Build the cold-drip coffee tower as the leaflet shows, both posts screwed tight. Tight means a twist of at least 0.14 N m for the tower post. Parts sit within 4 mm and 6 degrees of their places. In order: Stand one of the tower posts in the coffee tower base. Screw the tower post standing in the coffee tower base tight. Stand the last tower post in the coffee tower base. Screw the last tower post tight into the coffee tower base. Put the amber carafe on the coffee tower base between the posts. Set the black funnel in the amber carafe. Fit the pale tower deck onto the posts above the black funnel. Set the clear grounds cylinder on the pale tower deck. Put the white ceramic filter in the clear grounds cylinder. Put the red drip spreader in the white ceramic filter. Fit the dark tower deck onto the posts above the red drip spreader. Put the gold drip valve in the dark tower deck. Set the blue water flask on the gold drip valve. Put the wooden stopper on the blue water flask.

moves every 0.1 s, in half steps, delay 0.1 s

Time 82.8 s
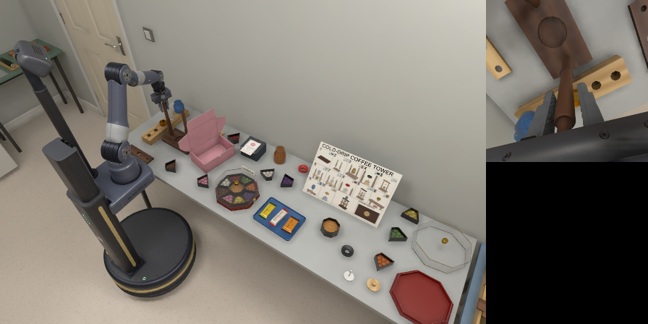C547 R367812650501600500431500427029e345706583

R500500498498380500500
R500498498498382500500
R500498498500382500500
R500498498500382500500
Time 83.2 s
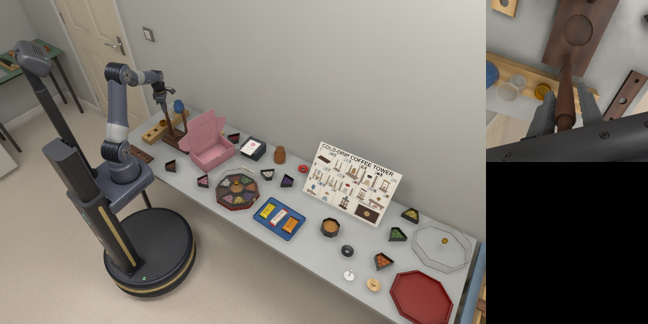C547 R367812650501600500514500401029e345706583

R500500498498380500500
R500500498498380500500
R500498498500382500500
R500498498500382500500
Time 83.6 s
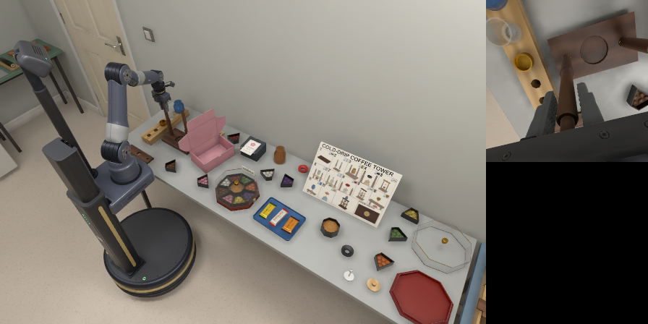C547 R367812650501600500586499448029e345706583

R500498498498382500500
R500498498498378500500
R500498498500382500500
R500500498500382500500
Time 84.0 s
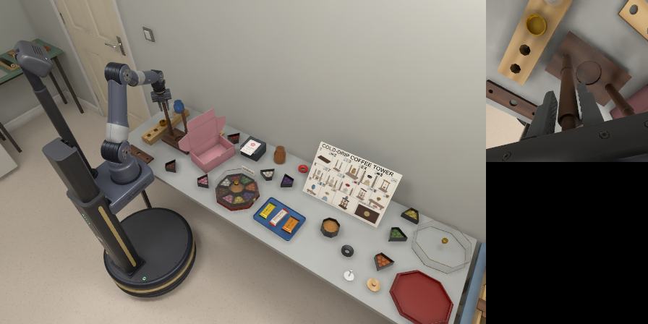C547 R367812650501600500594499535029e345706583

R500500498500380500500
R500498498500380500500
R501498496500382500500
R501498496498380500500
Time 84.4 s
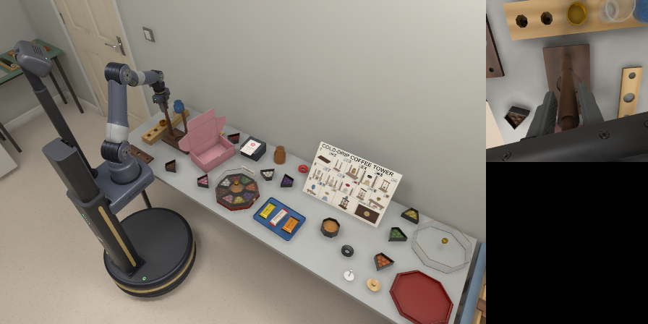C547 R367812650500600500533500594029e345706583

R500498498498380500500
R500500500500380500500
R500500498500380500500
R500498498500408500500
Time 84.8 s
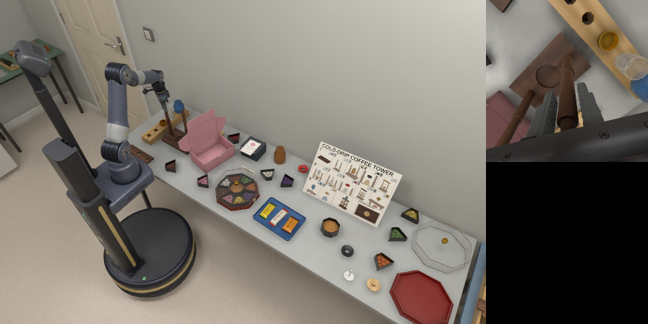C547 R367812650500600500447500585029e345706583

R500498498500456500500
hold
hold
R500498498500500500471
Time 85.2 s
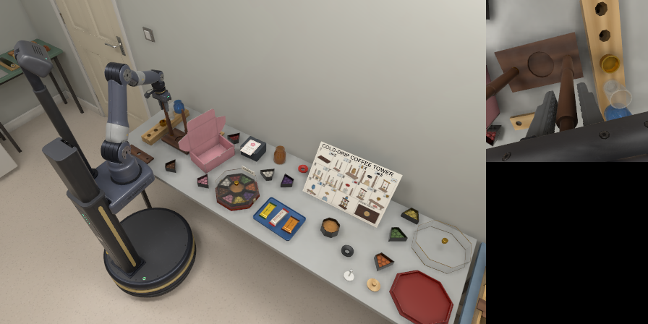C547 R368812650500600500417501556029e345706583

hold
hold
hold
R498500498500508500500
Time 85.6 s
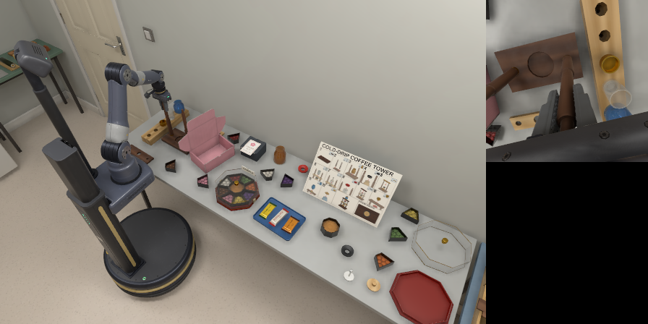C547 R368812650500600500417500556019e346706583

R498500498500550498500
R500500498502594498500
R500500498502614500500
R500500498500620498500
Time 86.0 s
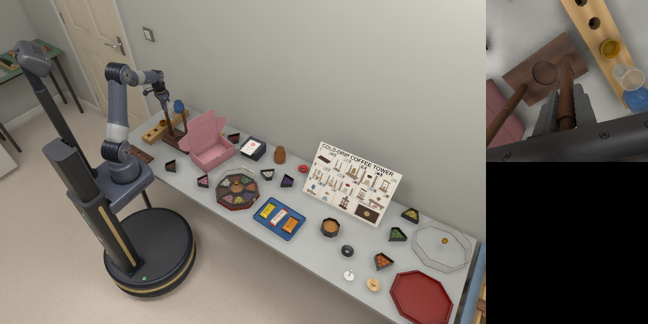C547 R367812650500600500451500587019e345706583

R500500498500620498500
R501500496502620498500
R501500496502620498500
R501500496500618498500
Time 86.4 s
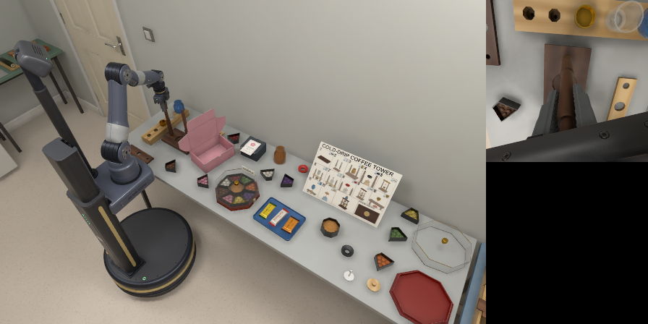C547 R367812650500600500537500593019e346706583

R501500496500618500500
R501500496500620500500
R499500496500620498500
R499500494500618498500
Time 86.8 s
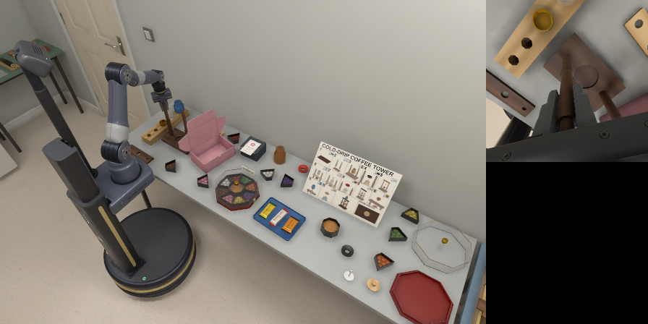C547 R368812651500600500595500530019e346706583

R499500494500620498500
R499500496500620500500
R499500496500618500500
R499500496500620500500
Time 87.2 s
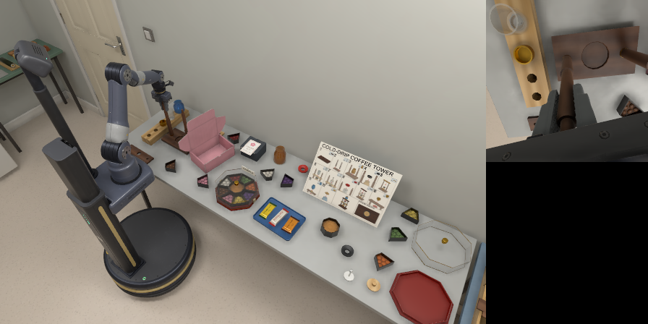C547 R368812650500600500583500445019e346706583

R499500496500620500500
R499500496500620498500
R497500495500618498500
R497500495500620498500
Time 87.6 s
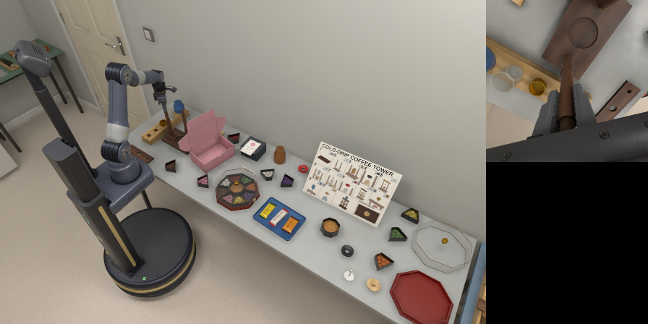C547 R368812650500600500510500400019e346706583

R498500498500620498500
R498500498500620500500
R498500498500620498500
R496500497500620498500
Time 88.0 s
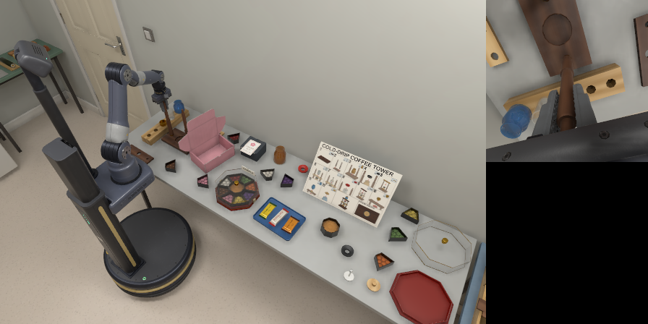C547 R368812650500600500429500430019e346706583

R498500498500620498500
R498500498500612498500
R498500498500568498500
R498500498500526498500
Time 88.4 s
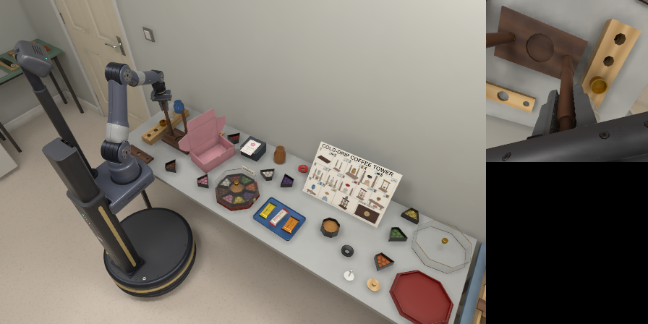C547 R368812650500600500400500505019e346706583

hold
hold
R498500498500498498510
hold
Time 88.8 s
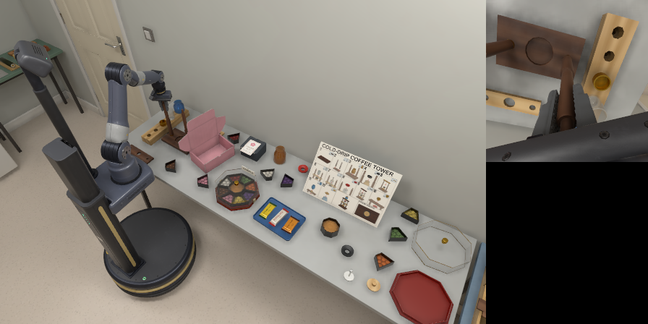C547 R368812650500600500401500510019e346706583

hold
hold
R502498498500492500500
R502498498500450500500
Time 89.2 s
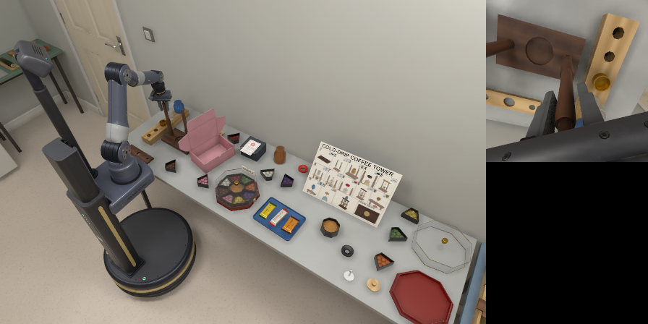C547 R367812650501600500400501509029e345706583

R500498498500406500500
R500498498500384500500
R500498498500382500500
R500498498500382500500
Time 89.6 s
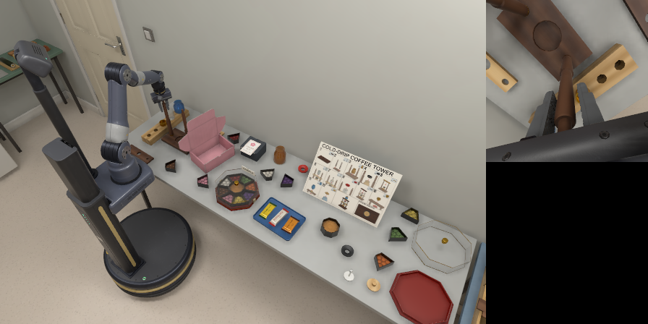C547 R367812650501600500417501444029e345706583

R500500498498380500500
R500500498498378500500
R500498498500382500500
R500498498500380500500
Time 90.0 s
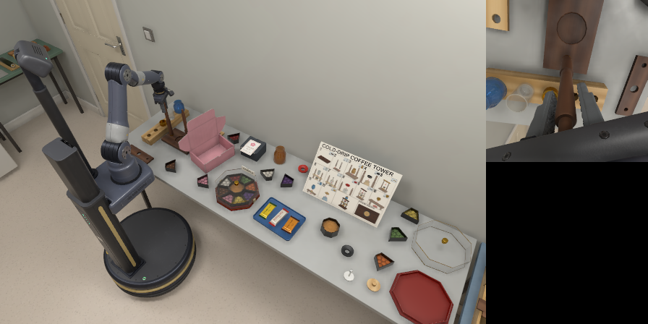C547 R367812650501600500492500400029e345706584

R500498498500382500500
R500500498498382500500
R500498498498380500500
R500498498500380500500
